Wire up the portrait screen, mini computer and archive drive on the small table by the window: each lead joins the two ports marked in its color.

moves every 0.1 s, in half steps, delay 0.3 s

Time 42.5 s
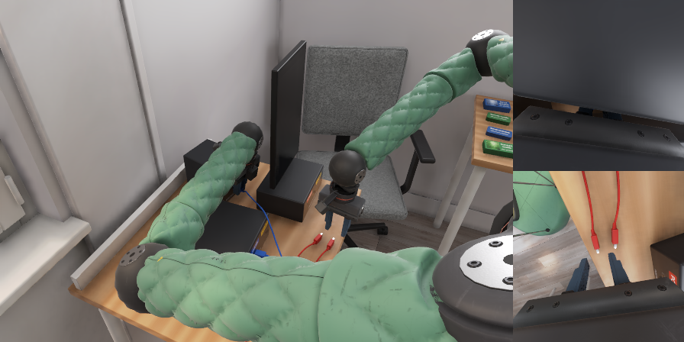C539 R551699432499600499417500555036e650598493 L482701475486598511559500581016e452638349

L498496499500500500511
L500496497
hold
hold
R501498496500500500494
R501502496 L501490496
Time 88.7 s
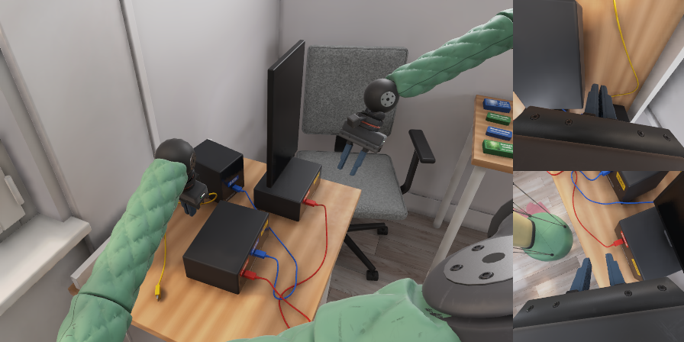C539 R557667456465589469422491562027e691565489 L455679433501597524415488552003e436640294

R462502477487530484500 L546474561525526510500
R460502476487530484500e429494515 L550478553527526511500
R463504475487530484500 L549484537527524511500
R463502475487530484500 L555490521527524511500
R465502477487530484500 L556496507526524513500
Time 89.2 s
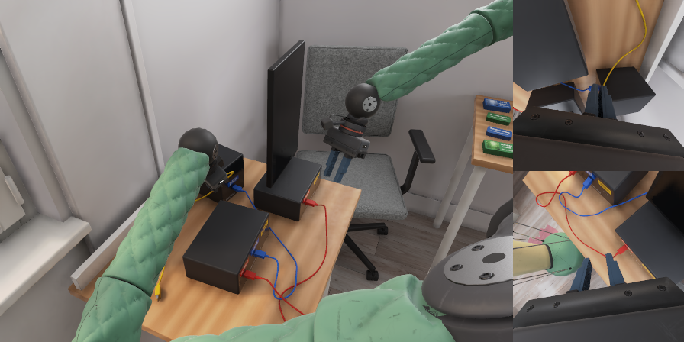C539 R546668450469589466443511581027e675563493 L467673451503589545432468566003e438644303

R465502477487530484500e435498507 L559500491524522515500
R463504475490530484500e434500505 L560504479524520515500
R462502477490530484500e435502504 L564508469526520516500
R462502477488530483500e432504501 L566510463527522517500
R462502477488530483500e435502501 L566510460526520519500
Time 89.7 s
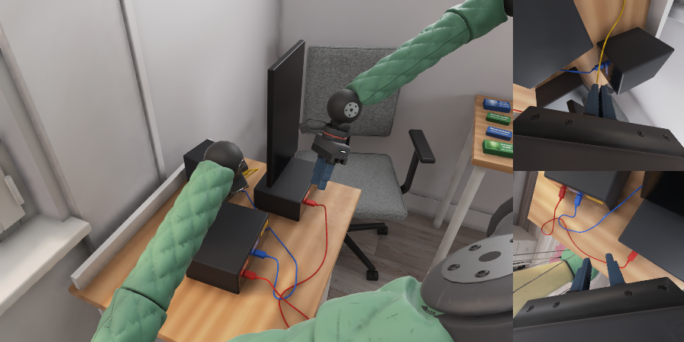C539 R536670444473589463471529591027e659560495 L483672454504576564453445569003e441648301

R466504478490528484500 L567512462526518519500
R475500483493520489500 L566512463528518520500
R486500489495512493500 L563512464526516521500
R494498495 L564510462524514522500
R500498500500502500500 L562510465522512520500
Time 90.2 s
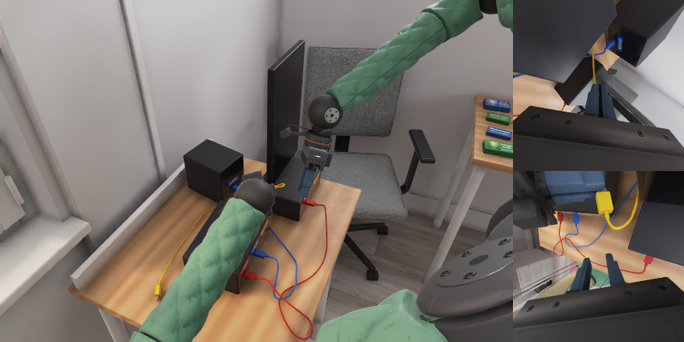C539 R526671438477589461502540592027e643559495 L500676445506559580477423559003e446655287

L547508474519510515500
R501498498 L531504484512506510500
L513500493
L505500497502502501500
L501498498
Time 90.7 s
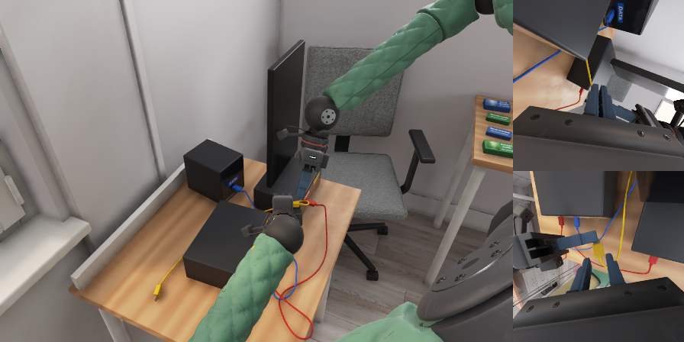C539 R525671438477589461507541591027e640559495 L515678436507543590498410543003e454664275

hold
hold
hold
hold
R504498498
hold
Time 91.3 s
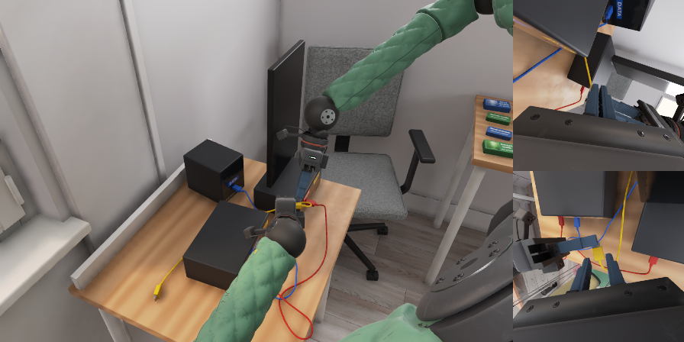C539 R525672438477589461507541591027e640559495 L516679436507542591499409542003e455665274

hold
hold
R501504496499500502500
R501512493499502502500
R499520489499502502500
R497524487497500503500e486524501
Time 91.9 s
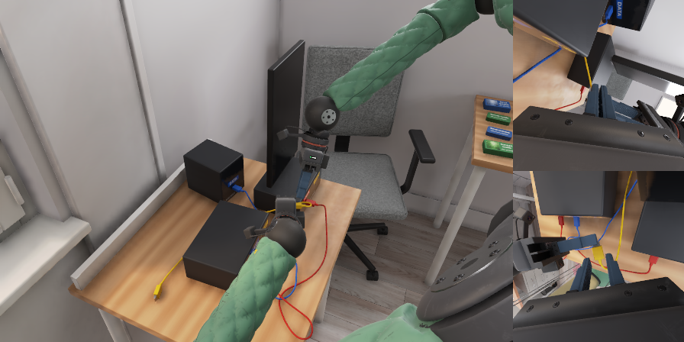C539 R525672438476589461507542591027e641559495 L516679436507542590499409542003e455665274

R496524486499500502500
R496518486
R498512490
R499506494
R501502496
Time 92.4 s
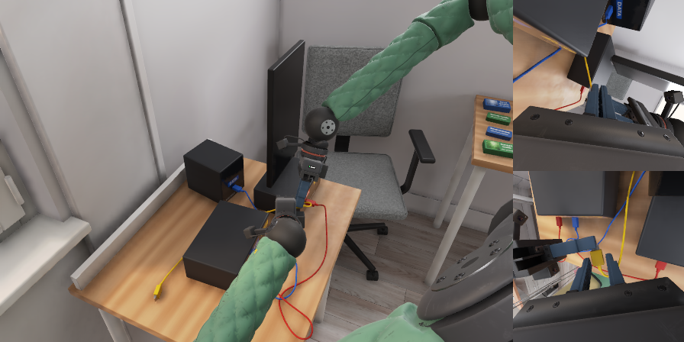C539 R524678435475588460507543590027e638562496 L516679436507542590499409542003e455665274

hold
hold
R501496498500500500473
hold
R501498498
hold
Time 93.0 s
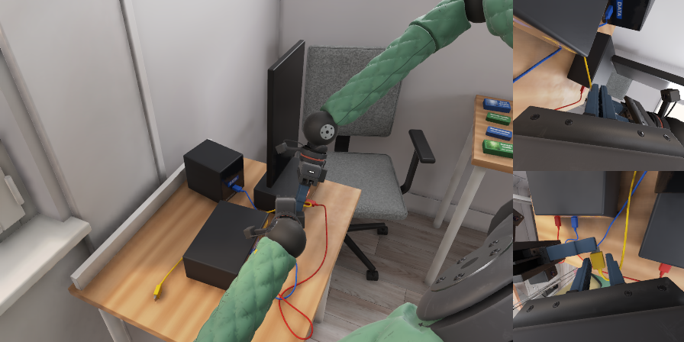C539 R523680434475588460507543590027e636564495 L516679436507542590499409542003e455665274

hold
hold
L501498498500500500521
hold
hold
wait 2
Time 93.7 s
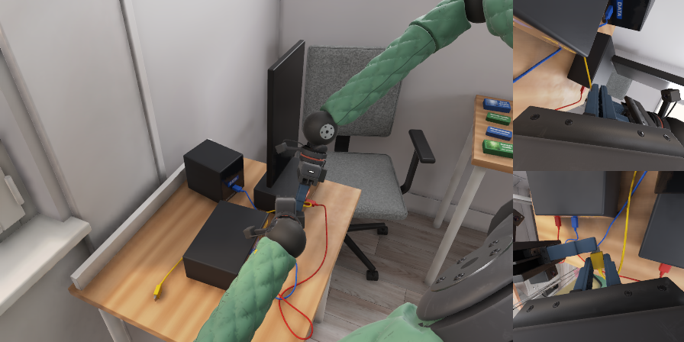C539 R523680434475588460507543590020e636564495 L516679436507542590499409542003e455665274

hold
L501494493
L500490484
L500486472
L497478453
R501498498503500500500 L487476446495496496500
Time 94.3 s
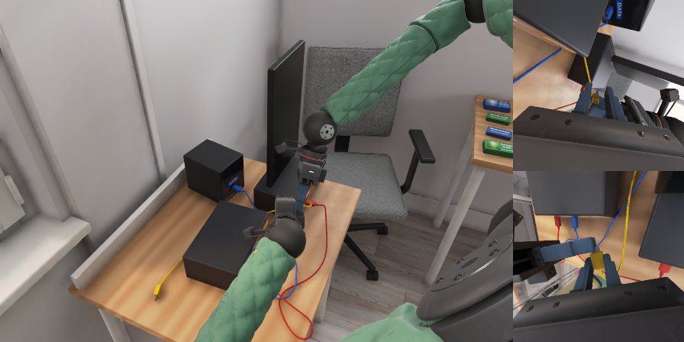C539 R523680434475588460507543590020e636564495 L516678435507542590499409542024e455665274

R501498498507502501500e493508499 L478478448492492491500
R501498498516502500500e484506497 L466486457487486487500
R500500497525504497500e476496498 L454494465483482483500
R498500499531504497500e467500496 L447498470481478482503
R498500499534504496500e467512496 L441498471480474481500
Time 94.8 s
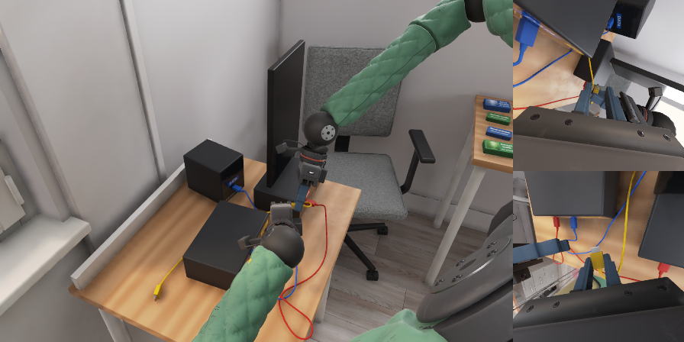C539 R523680434475590463508540592020e636563495 L511674423505546589493411546024e451659264

R498500499535506498500e463512495 L444500470480474481504
R498496499535506498500 L444498470478474482500
R498498499535506498500 L446498472481472482500
R497498497535506498500 L446496472481472482500
R497500495534508499500 L447496473483472483500
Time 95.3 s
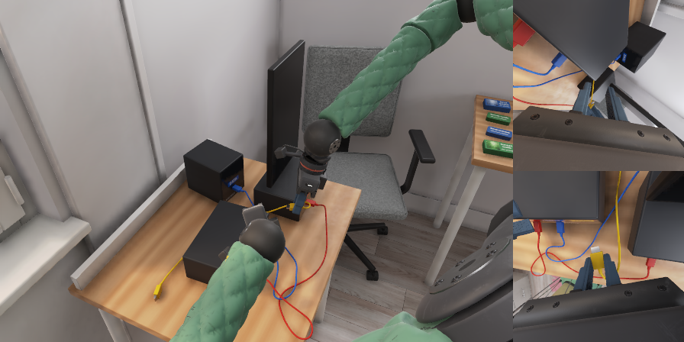C539 R522681434476597492512511599020e629563495 L496674414496561579467425557028e447652257

R495504491531510500500 L450496475483472483500
R491508485524512502500 L450496475483472483503
R490510481515514504500 L450494475484472485500
R490512477502514504500e468526492 L453494475483474486505
R493512474486514504500e493528499 L455494476483474486500e494494508
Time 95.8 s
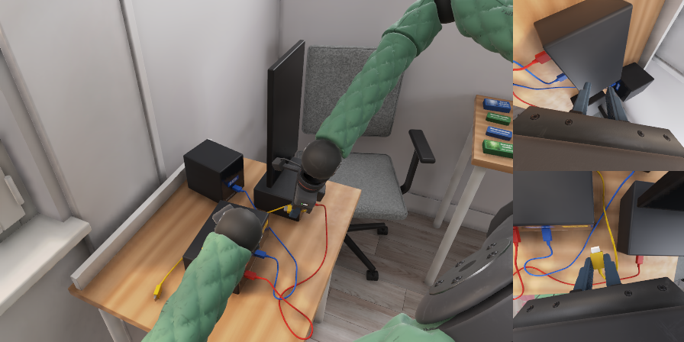C539 R520682432478595524520480596020e613563491 L481673407489575565440443556028e444647254

R495510475478512505500e516532505 L455494476484472485500e492490507
R496510476472510506500e525532507 L458494476484472485500
R496508479475508505500e525528507 L456494475484472487500
R499504486482506503500 L458494476484474487500
R499502492489504501500 L458494476486474486503
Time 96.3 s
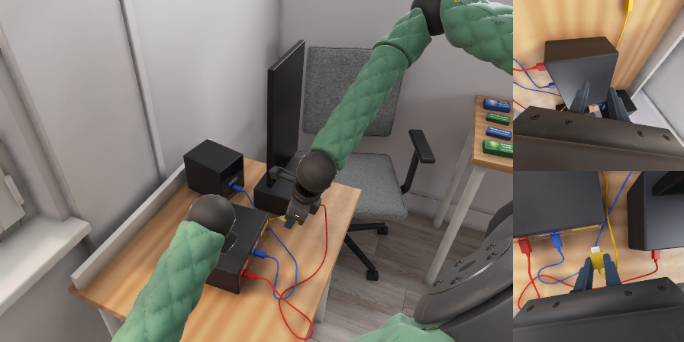C539 R518685426478596520533488594020e608569490 L467673400486586549419461544033e441643254

L459496474484472485500
L460496473483472486500
L462496474484474487500
L463496475484474487500
L463496475483474486500
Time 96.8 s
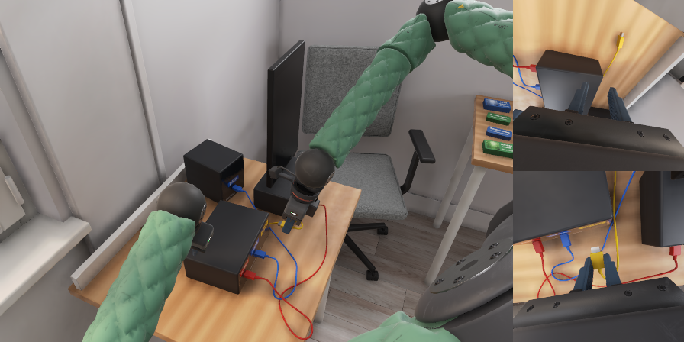C539 R516687423477597509537501593020e613574492 L455672393488594532406479526036e439639253

L465494474482474488500
L465496474482472488500
L466498475483474489500
L468496476483476492500
L475494480485480493500
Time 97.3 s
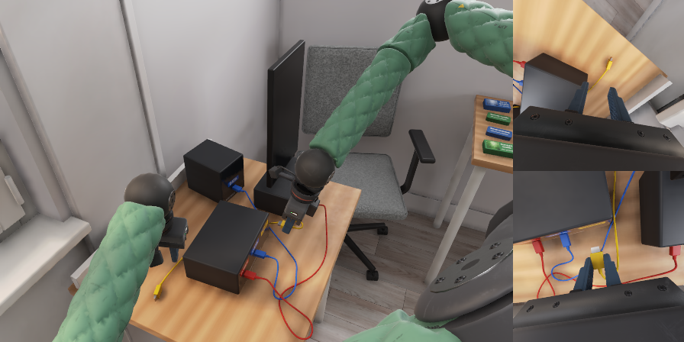C539 R516687423477597509537500593020e613574492 L444672387494599515400494504036e437637254

L483494486489486494500
L492496494494492498500
hold
hold
hold
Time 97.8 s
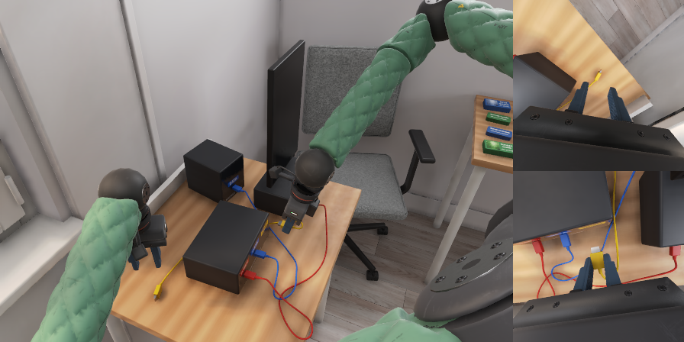C539 R516687423477597509537500593020e613574492 L437672381501600501401501486036e436636256

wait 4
R500504500 L506496499
R496514502
R492530504
R488542506502500501500
R484546507e476534491
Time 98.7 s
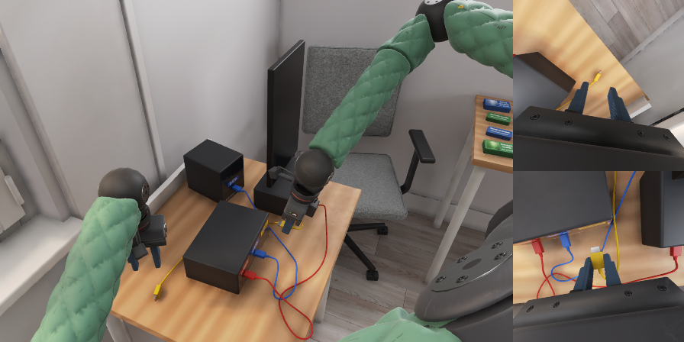C539 R516688423477597509537500593020e613574492 L437672381500600501401500485036e436636256

R481544508e472526490
R481530508e476522491
R484514507
R489502504
R496500502 L503496500
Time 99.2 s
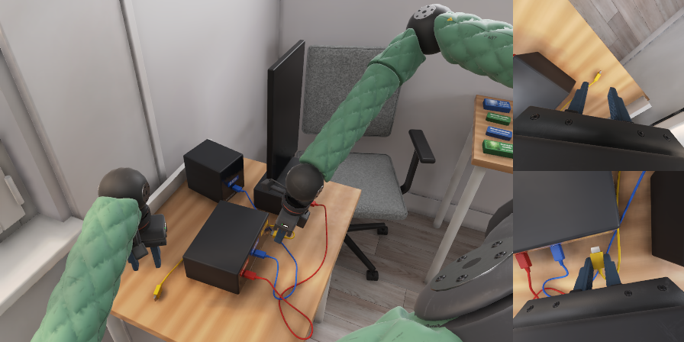C539 R511700425477597509537500593020e608581490 L437672381500600501401500485036e436636256

R496498502
R493496502
R492498504502498501500
R491498505
R489496504
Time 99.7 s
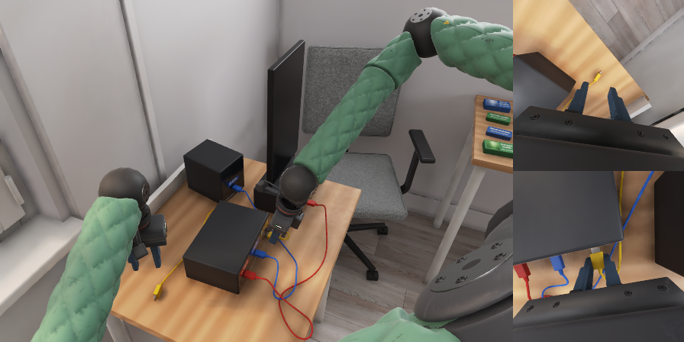C539 R508701427476597509537500593020e606583489 L437672381500600501401500485036e436636256

R488496506500500503500
R485496506
R484496507
hold
hold
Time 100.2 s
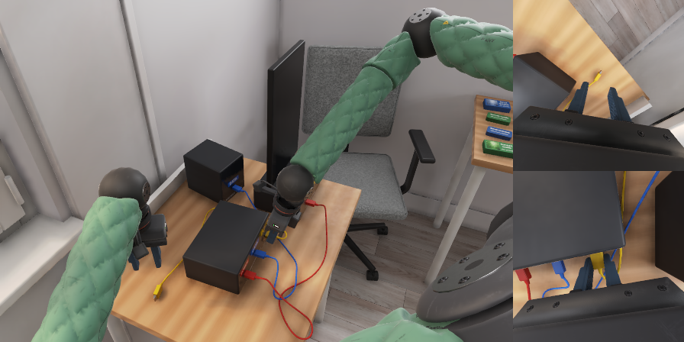C539 R506701427477597509536500593020e605583489 L437671381500600501401500485036e436636256

hold
hold
R499496502
R503498500500500500511
hold
hold
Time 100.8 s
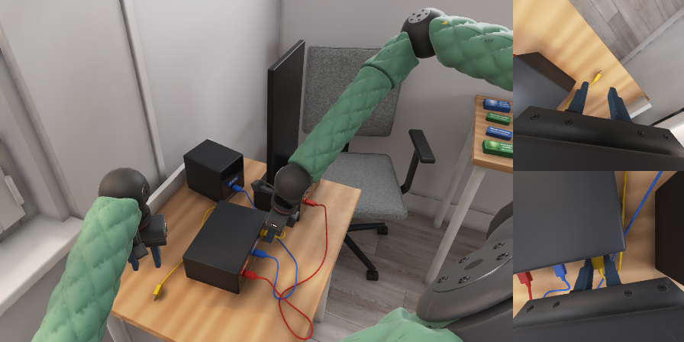C539 R505701428477597510536500593020e604583488 L437672381500600501401500485036e436636256

hold
R506494499 L504500498500502500500
R507488498 L500520497499512502500
R508480496e497488500 L495546496499522502500
R511466496e499474502 L495564496499526502500
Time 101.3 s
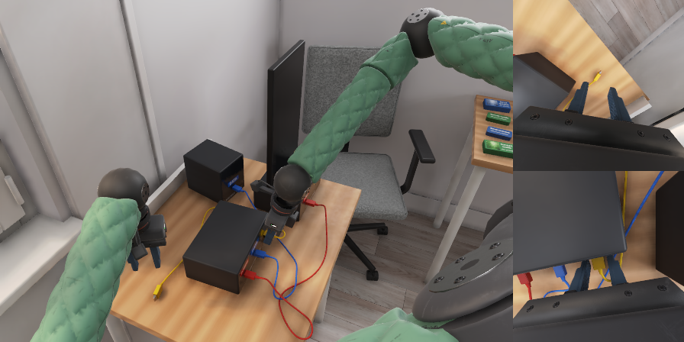C539 R505701428477597509536500593031e604583489 L437672381500600501401501485036e436636256

R515452494 L496576499499530502500
R522442492 L496576505499530502500
R525436492 L497572507497528500500
R521448494 L498550506499520502500
R515466494e502478501 L497530503500512500500
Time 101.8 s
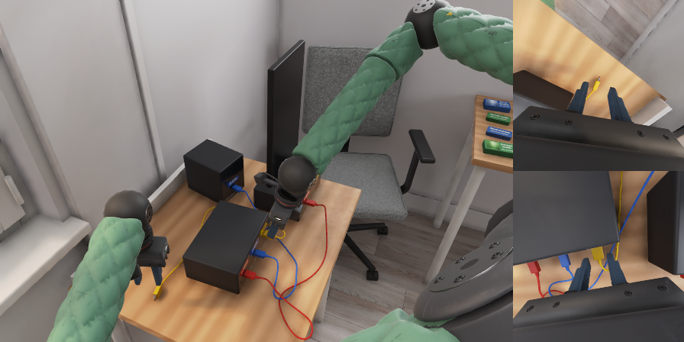C539 R508693427477597510536500593031e606578490 L435688381500600499400500508036e438637255

R508480496 L500514500500506500500
hold
hold
hold
hold
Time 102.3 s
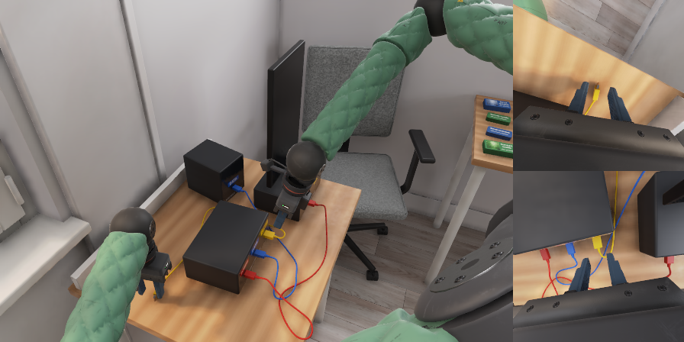C539 R511683425477597509536500593031e610570491 L434699382500600498402500522036e439641257

hold
hold
R504498501
hold
R503498500
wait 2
L503500500500500500494
L503506500500500500488
L500514500
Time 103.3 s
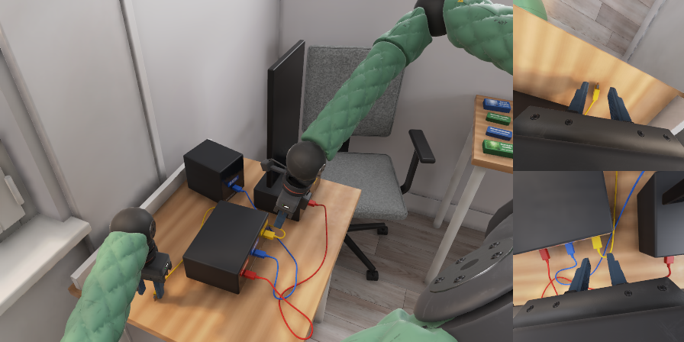C539 R511683426477597509536500593031e610570491 L434699382499600498402500521036e439641257

L500520500
L503524500503498500500
L503524500
L501516498
L503508500500500500497
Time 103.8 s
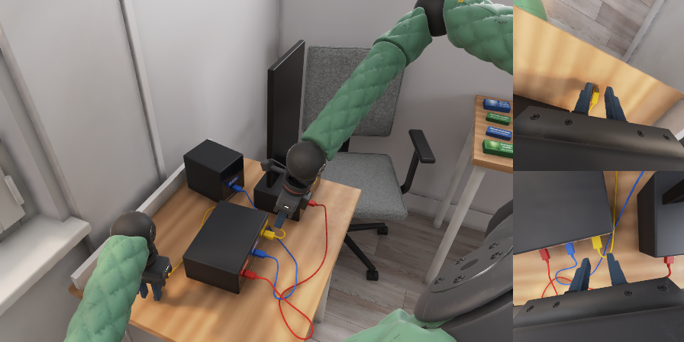C539 R511683426477597509536500593031e610570491 L434702382500600498402500521024e440642257

L503502500
hold
L501496498500500500479
hold
hold
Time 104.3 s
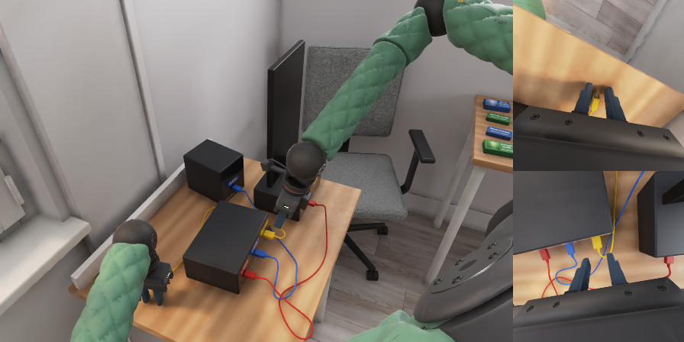C539 R511683426477597509536500593031e610570491 L434707382500600499402500521021e441643257

hold
hold
hold
R509498502496496502500 L503486500
R515496507490492502500 L504474501
R527496514483488502500 L505458509502502501500
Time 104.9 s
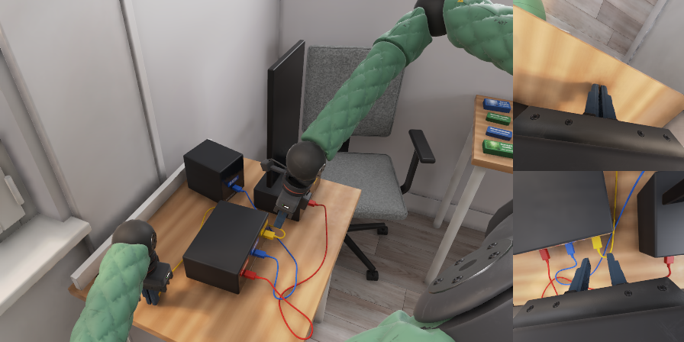C539 R511683426477597509536500593031e610570491 L434707382500600499402500521003e441643256

R536494519476482504500 L505448522502506501500
R541494523471480507500 L511448547500514500500
R540494524470480509500 L516456569499522502500
R538494523470478509500e578508509 L517460584499526502500
R538492523470478512497e580516506 L519462590500528500500
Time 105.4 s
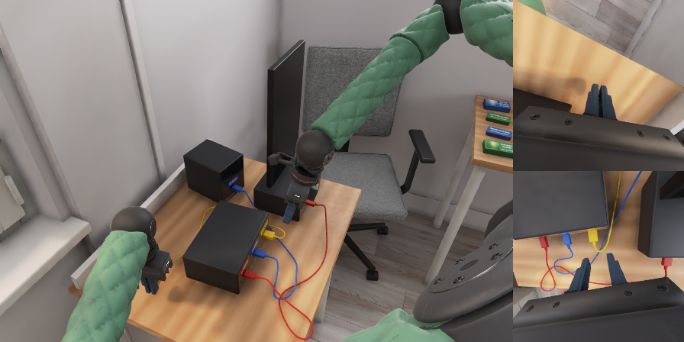C539 R518682429474596492525514596031e623570494 L434698386500600500403500524003e439642258

R539490521471478513500 L525462590504528501500
R541488523471480513497 L532464588507526503500
R541486523470480514500 L539462588510524503500
R541488523470480514500 L545462591512524504500
R536490522472482516500 L552466586516524505500
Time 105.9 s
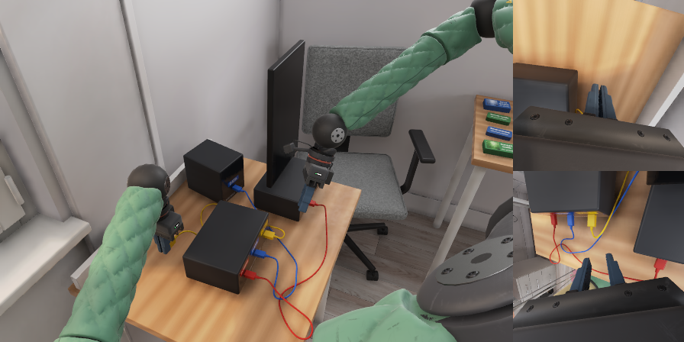C539 R527681436470587461503542591028e647573496 L440688409499600501412499547003e438644280

R532490521472482519500 L558466588518524507500
R526492516477486515500 L560468582519522508500
R518494509484490510500 L564470580519522508500
R509496502491494505500 L565472569521522509500
R501498498 L568474555521522509500
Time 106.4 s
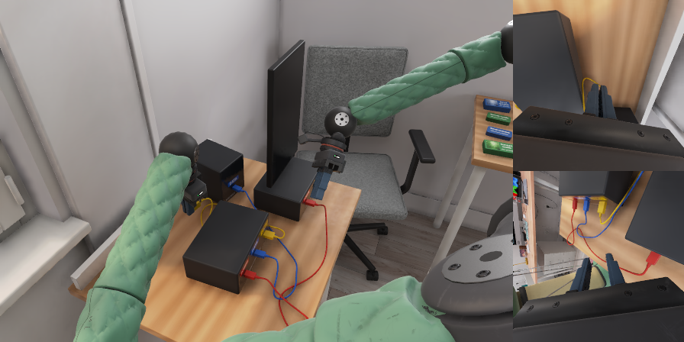C539 R537678443467568434481563575028e670590493 L453679434496599515425487565003e440646300

L571482537520520511500
L572486522521520512500
L577492506520520514500
L580496490520520514500
L584504473519518515500
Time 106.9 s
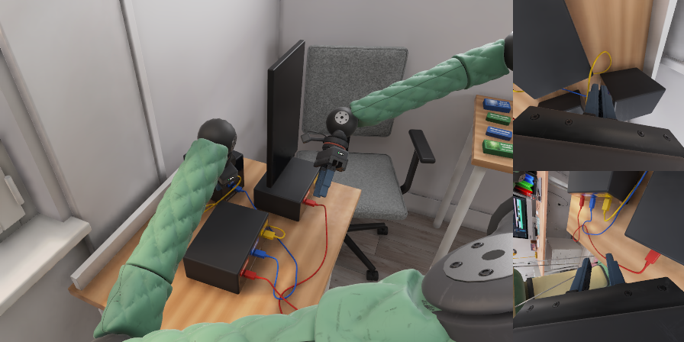C539 R539678444468563429476567570028e673595491 L472673450491594534442468575003e444648312

L586508461519518515500
L591510461517516517500
L592508469516514518500
L596514477518512519500
L599522483516512521500
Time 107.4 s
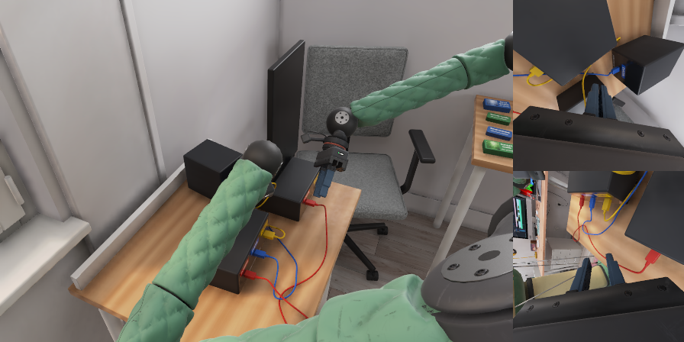C539 R539678444468563429476567570028e673595491 L495674445486584552462447576003e447654307

L594526483516512521500
L588526481515512520500
L566520482511510514500
L543512488507506511500
L521506494
